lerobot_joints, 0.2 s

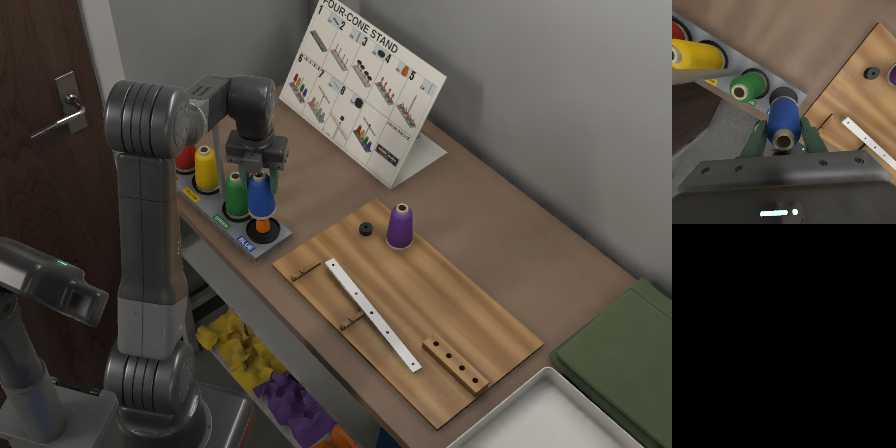R joints -6 30 87 0 62 0, 536 -16 162, 1 0 -100, 10 -100 0, 46. Torso joints 418. Base. Camera -595 -490 1469, 63 18 -76, 28 -96 1
{"j1.pos": -5.9, "j2.pos": 30.1, "j3.pos": 87.2, "j4.pos": -0.1, "j5.pos": 62.3, "j6.pos": 0.5, "grip.pos": 42, "t1.pos": 417.6, "forward.pos": 0.0, "left.pos": 0.0, "turn_left.pos": 0.0}

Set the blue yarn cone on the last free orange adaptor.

{"j1.pos": -5.9, "j2.pos": 30.8, "j3.pos": 87.9, "j4.pos": -0.1, "j5.pos": 60.9, "j6.pos": 0.5, "grip.pos": 36, "t1.pos": 417.7, "forward.pos": -0.2, "left.pos": 0.1, "turn_left.pos": 0.0}
